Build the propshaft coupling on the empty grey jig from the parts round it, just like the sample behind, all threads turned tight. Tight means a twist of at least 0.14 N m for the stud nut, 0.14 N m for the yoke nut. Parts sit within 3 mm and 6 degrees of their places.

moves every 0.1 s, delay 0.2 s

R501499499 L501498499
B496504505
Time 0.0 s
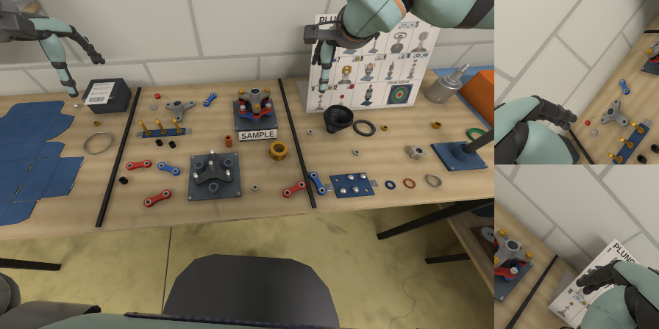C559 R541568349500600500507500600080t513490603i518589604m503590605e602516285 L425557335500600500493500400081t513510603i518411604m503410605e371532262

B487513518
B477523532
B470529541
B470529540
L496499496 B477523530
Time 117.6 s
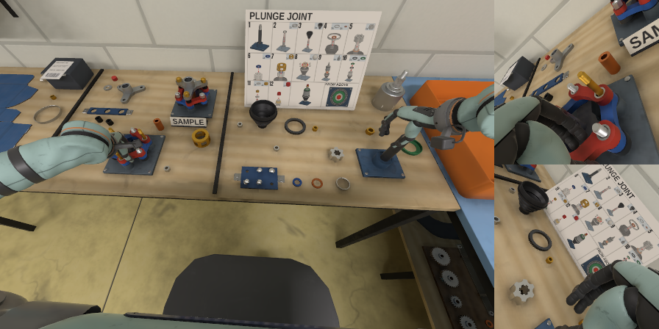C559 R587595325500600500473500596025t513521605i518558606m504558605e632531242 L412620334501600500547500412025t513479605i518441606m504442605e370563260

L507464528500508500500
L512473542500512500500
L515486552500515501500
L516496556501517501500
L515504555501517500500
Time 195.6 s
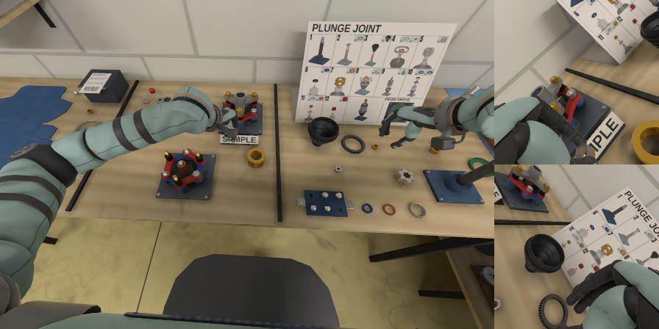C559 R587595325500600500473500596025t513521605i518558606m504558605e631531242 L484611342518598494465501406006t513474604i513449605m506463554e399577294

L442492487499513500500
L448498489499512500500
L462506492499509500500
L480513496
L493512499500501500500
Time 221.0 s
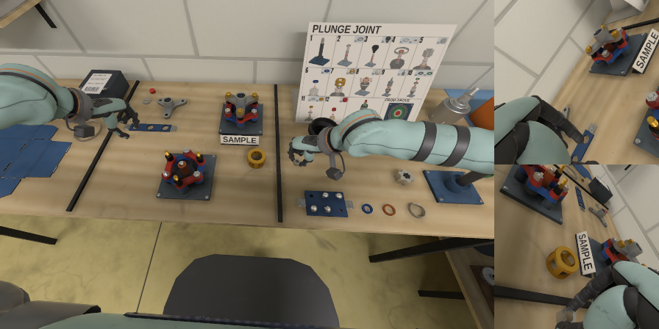C559 R528616323501600500422501562006t513525604i513551606m506537555e611560283 L426596336500600500460500409014t513479604i513442605m505464562e368540259

R440490495500492501500
R440490495501491501500
R440491494501491501500
R440491494500492501500
R440490495500492501500
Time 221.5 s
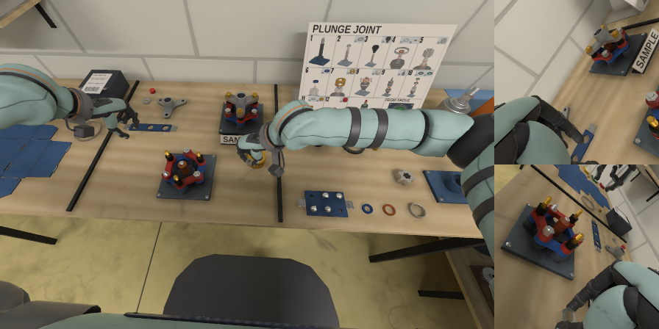C559 R494612321501600500412501548005t513525604i513551606m506537555e584562299 L426596336500600500460500409014t513479604i513442605m505464562e369540259

R440490495501491501500
R441491495501491501500
R441491495500492501500
R445496496500492501500
R451502496501493501500
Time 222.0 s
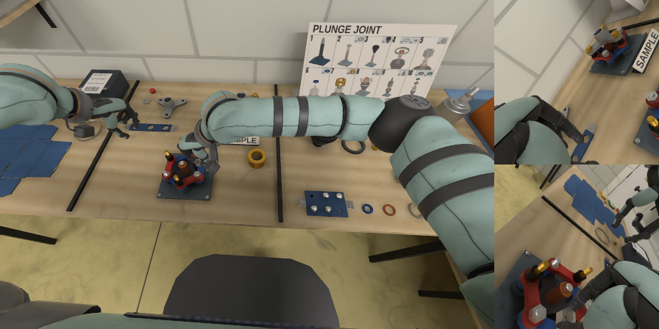C559 R461608319501600499406501533005t513525604i513551606m506537555e553560304 L426596336500600500460500409014t513479604i513442605m505464562e369540259

R467509497501496501500
R486514499501498501500
R498511501
hold
hold
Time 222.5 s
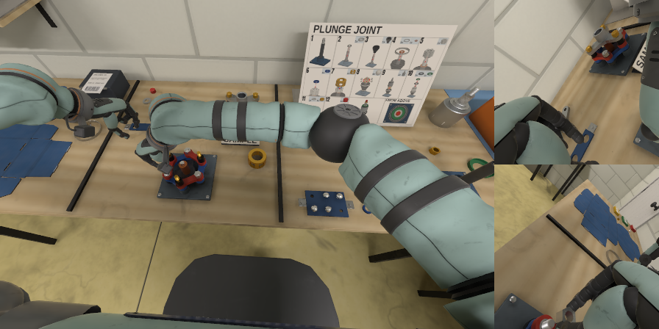C559 R443612318501600499403501524005t513525604i513551606m506537555e537563300 L426596336501600500460500409014t513479604i513442605m505464562e369540259

hold
hold
hold
R502498499
R503498499
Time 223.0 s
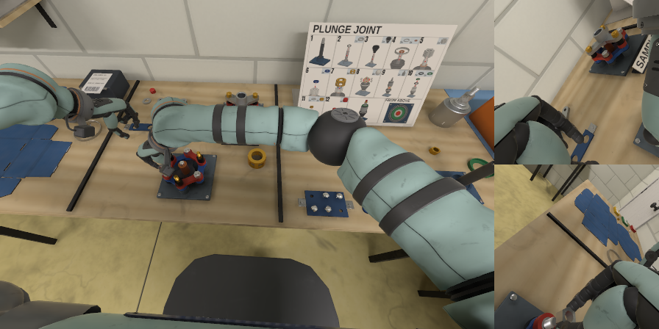C559 R442613318501600500403501524005t513525604i513551606m506537555e537563300 L426596336501600500460500409014t513479604i513442605m505464562e369540259

Rt502508498m500501499
hold
hold
R501501497500500501500
R501503496500500502500
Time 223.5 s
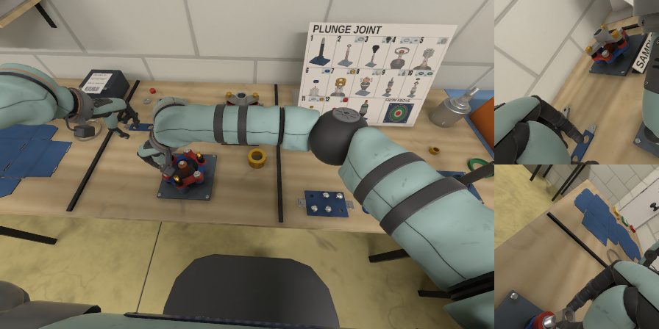C559 R443613318501600500403501524006t514525604i513551606m506538554e538563300 L426596336501600500460500409014t513479604i513442605m505464562e369540259

R501505497501500502500
R501507498
R501507499
R501505499
R501502499
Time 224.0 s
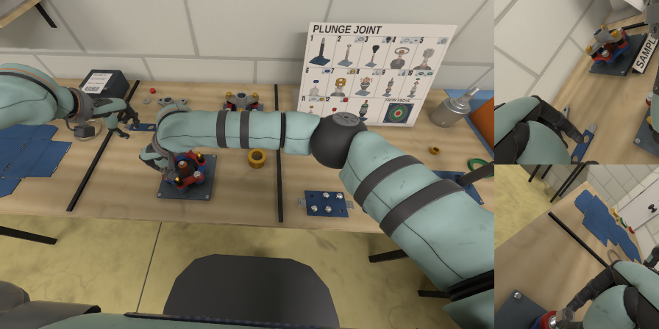C559 R443616317499600500403499524006t514525604i513551606m506538554e538566300 L426596336501600500460500409014t513479604i513442605m505464562e369540259

R501500499
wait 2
R501499499t500504499i500496499
R501500499t500499500i500499500
R502500499500500499500i500501500
R501501497t500498500i500502500
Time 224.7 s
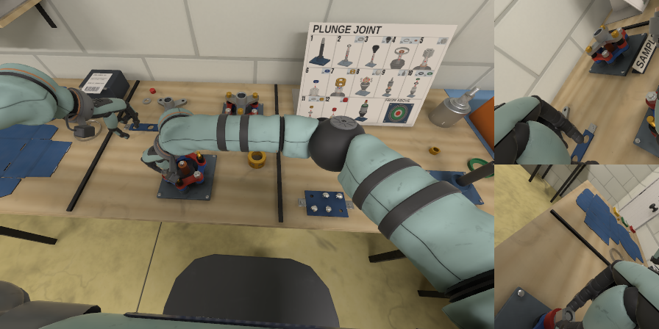C559 R443618317499600500403499524006t514525604i513551606m506538554e538567299 L426596336501600500460500409014t513479604i513442605m505464562e369540259

R499500489t500498500i500502500
R499499483t500497500i500503500
R506498491
R513498505t500499500i500503500m500498503
R511498516m500499503
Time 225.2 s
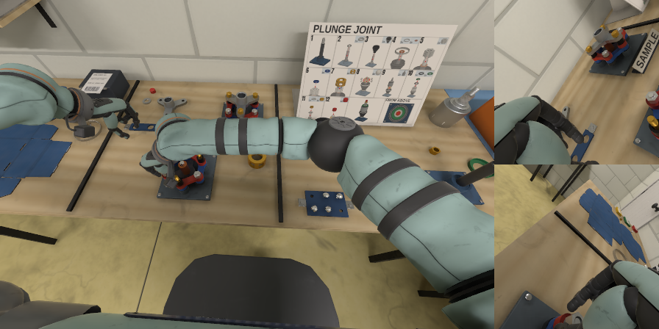C559 R443619313500600501403500524011t513522604i513554606m506538554e539567300 L426596336501600500460500409014t513479604i513442605m505464562e369540259

R504499522m500500505
R496499518i499496498m500500505
R489498507
R487498492i500499499
R489498480t499501500m500500502e490492499
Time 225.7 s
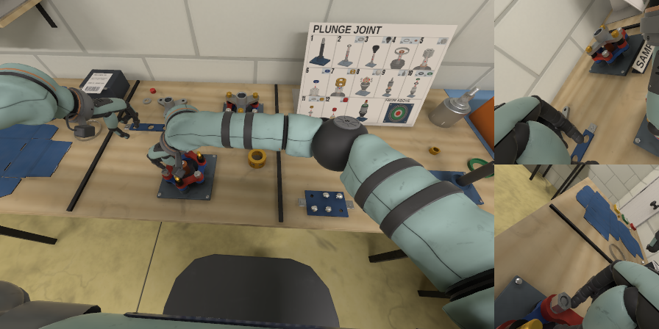C559 R444619321500600500403500524012t513521604i513557605m506536559e537567299 L426596336501600500460500409014t513479604i513442605m505464562e369540259

R498498477t500501500i500500501e499486504
R506498479t504505500
R513498492t504506499
R516498506t501502500
R512499516499500500500
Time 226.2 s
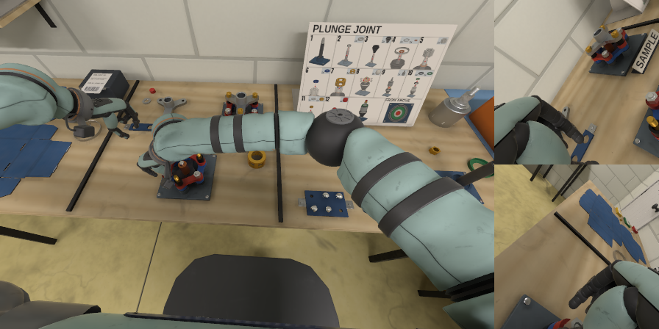C559 R442619313500600501403499524012t512521605i513557606m506536562e538563301 L426596336501600500460500409014t513479604i513442605m505464562e369540259

R505499522t499499500
R496499517i500495499
R488498506
R487498492
R490498480
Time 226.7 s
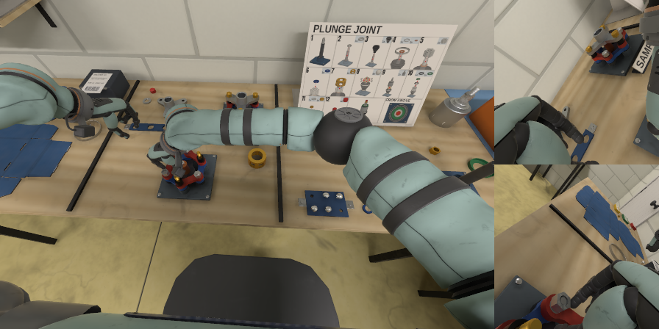C559 R444619321500600499403500524012t513522604i513557606m506536562e536564300 L426596336501600500460500409014t513479604i513442605m505464562e369540259

R499498477
R506498479t506504500
R513498492t504505500
R516499506t501502500
R511499517
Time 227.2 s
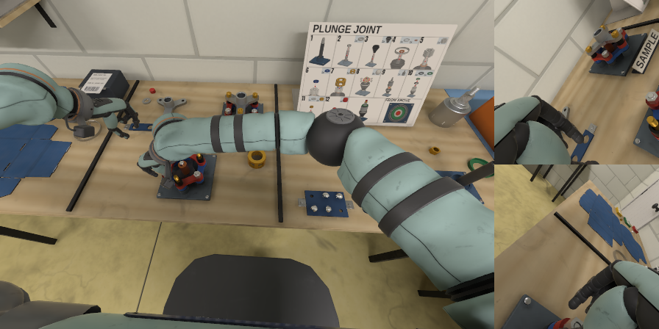C559 R442619313500600500403500524012t512521604i513556605m506536562e539563301 L426596335501600500460500409014t513479604i513442605m505464562e369540259

R505499522
R497499517
R489498506
R486498492
R489498480e490496498
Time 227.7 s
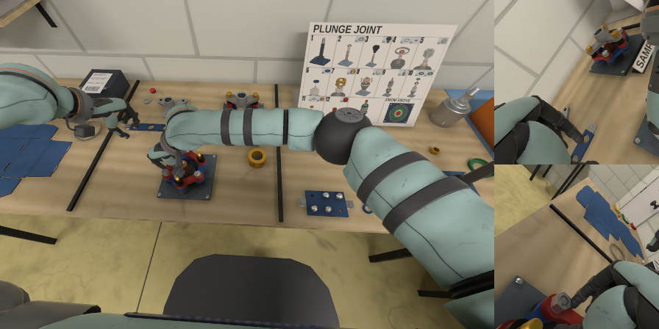C559 R444619321500600499403500524011t513522604i513557605m506536562e537564300 L426596336501600500460500409014t513479604i513442605m505464562e369540259

R498498477
R506498479
R513498492t505505499
R516499506t502502500
R512499517t500501500
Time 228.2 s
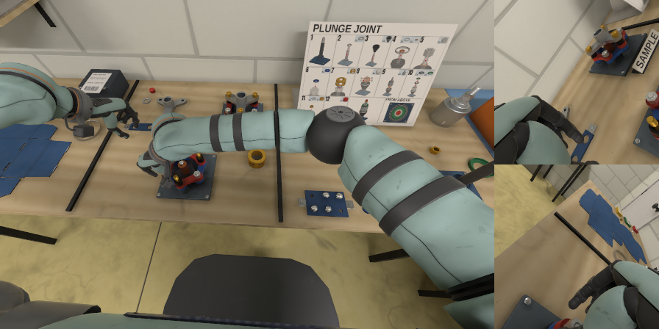C559 R442618313500600500403500524012t512521605i513556605m506536562e538562301 L426595335501600500460500409014t513479604i513442605m505464562e369540259

R505498522t499500500
R496499517
R488498505
R487498492
R490498481
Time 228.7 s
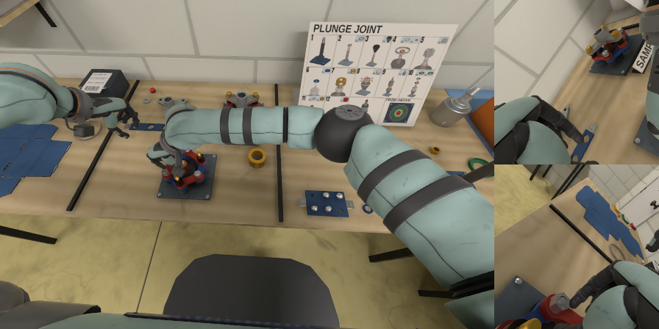C559 R444619321500600499403500524011t513523604i513557605m506536562e537563300 L426596335501600500460500409014t513479604i513442605m505464562e369540258

R498498477
R506498479t505503500
R513498492t505505500
R516499505t502502500
R512499516t500501500
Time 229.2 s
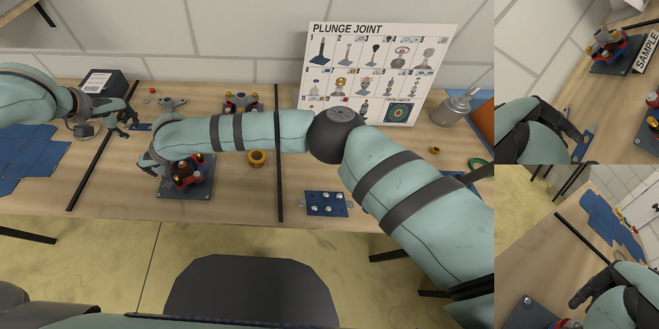C559 R442618313500600500403500524012t512521604i513556605m506536562e538562301 L426595335501600500460500409014t513479604i513442605m505464562e369540259

R505498522t499500500
R496499518
R488499506
R487498492
R490497480e491495498
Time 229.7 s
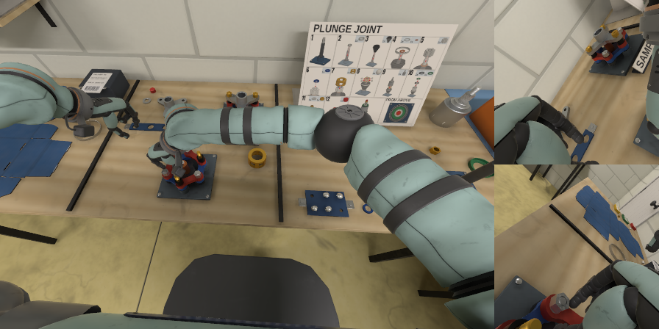C559 R444619321500600499403500524011t513522605i513557605m506536562e537563300 L426596335501600500460500409014t513479604i513442605m505464562e369540258

R498498477
R505498478
R506498487t504505499
hold
Rt501500500
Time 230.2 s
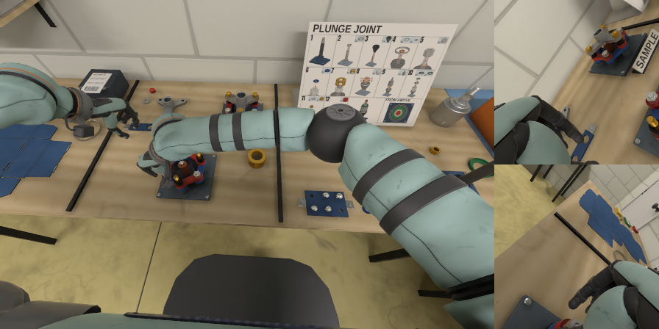C559 R442618312500600500403500524012t512521605i513556605m506536562e537561301 L426595335501600500460500409014t513479604i513442605m505464562e369540259

R501499499t500499500
R502499499t499499500
R508498503
R514498509
R512498517
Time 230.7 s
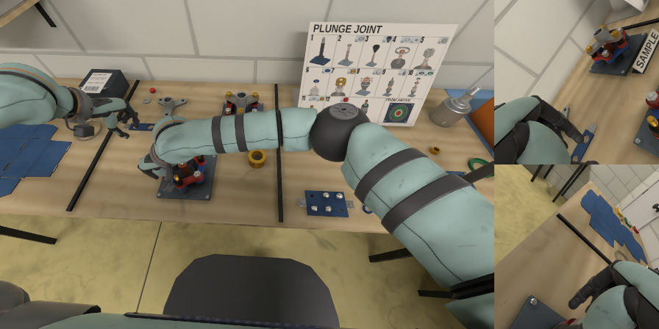C559 R443619312500600500403500524011t513522604i513556605m506536562e538561301 L426596335501600500460500409014t513479604i513442605m505464562e369540259

R505499522
R496499518
R488499506
R487498492
R490498480
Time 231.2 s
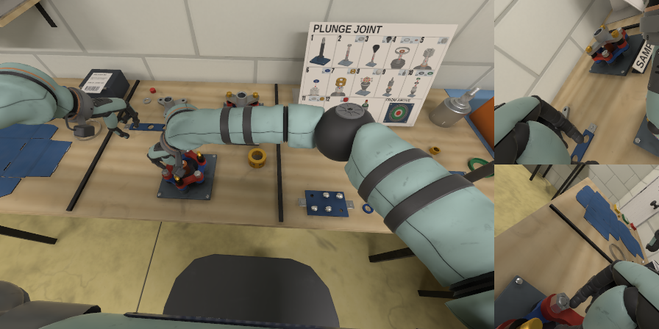C559 R444618321500600499403500524012t513522604i513557605m506536562e536562300 L426596335501600500460500409014t513479604i513442605m505464562e369540258

R498498477
R506498479t505504500
R513498492t504505500
R516499506t502502500
R512499516t500501500
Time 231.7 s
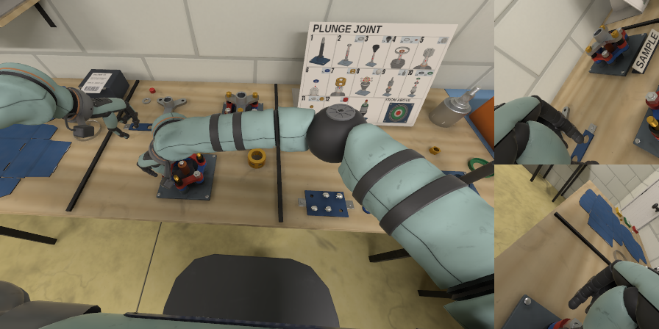C559 R442618313500600500403500524012t512521604i513556605m506536562e538561301 L426595335501600500460500409014t513479604i513442605m505464562e369540259

R505499522t499500500
R497499518
R489498506
R486498492
R489498480e489495497
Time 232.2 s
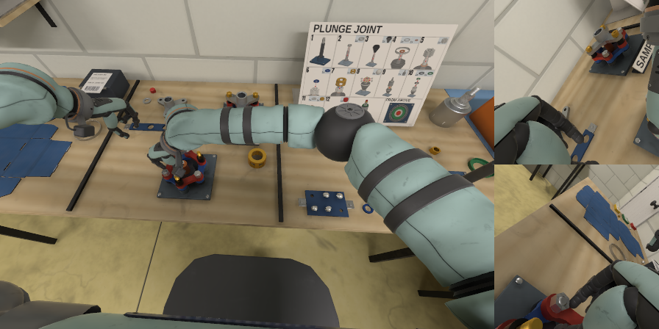C559 R444619321500600500403500524011t513522604i513557605m506536562e537562300 L426596335501600500460500409014t513479604i513442605m505464562e369540258

R498498477
R506498479t506503500
R513498492t505505500
R516498506t502502500
R512499516t500501500
